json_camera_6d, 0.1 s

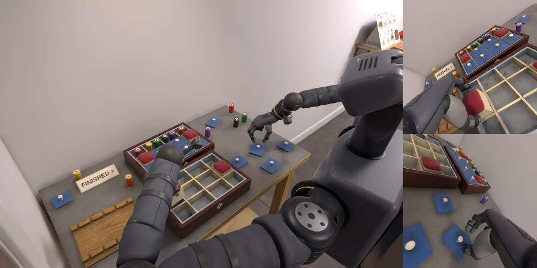R 255 22 1151, 0 80 60, -97 -14 18, 28, tips 15 25 125, 24 68 125, 7 68 125, -10 40 66, -22 40 60. L -102 172 849, 17 80 58, 63 36 -68, 51, tips 15 -12 125, 24 -78 125, 6 -78 125, -11 -42 56, -22 -42 51. Base. Camera 776, 0 -80 -60
{"right": {"position": [0.255, 0.022, 1.151], "rotation": [-0.224, 0.589, -0.776, -0.975, -0.135, 0.178], "gripper": 0.028, "thumb": [0.015, 0.025, 0.125], "index": [0.024, 0.068, 0.125], "middle": [0.007, 0.068, 0.125], "ring": [-0.010, 0.040, 0.066], "little": [-0.022, 0.040, 0.060]}, "left": {"position": [-0.102, 0.172, 0.849], "rotation": [0.755, -0.482, 0.444, 0.634, 0.364, -0.683], "gripper": 0.051, "thumb": [0.015, -0.012, 0.125], "index": [0.024, -0.078, 0.125], "middle": [0.006, -0.078, 0.125], "ring": [-0.011, -0.042, 0.056], "little": [-0.022, -0.042, 0.051]}, "base": [0.000, 0.000, 0.000]}

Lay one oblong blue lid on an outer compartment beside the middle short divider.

{"right": {"position": [0.256, 0.030, 1.155], "rotation": [-0.224, 0.589, -0.776, -0.975, -0.135, 0.178], "gripper": 0.028, "thumb": [0.015, 0.026, 0.125], "index": [0.024, 0.068, 0.126], "middle": [0.007, 0.068, 0.126], "ring": [-0.009, 0.040, 0.066], "little": [-0.022, 0.040, 0.060]}, "left": {"position": [-0.103, 0.174, 0.851], "rotation": [0.750, -0.485, 0.450, 0.641, 0.364, -0.676], "gripper": 0.036, "thumb": [0.016, -0.024, 0.123], "index": [0.023, -0.071, 0.124], "middle": [0.006, -0.072, 0.124], "ring": [-0.011, -0.043, 0.056], "little": [-0.021, -0.041, 0.052]}, "base": [0.000, 0.000, 0.000]}
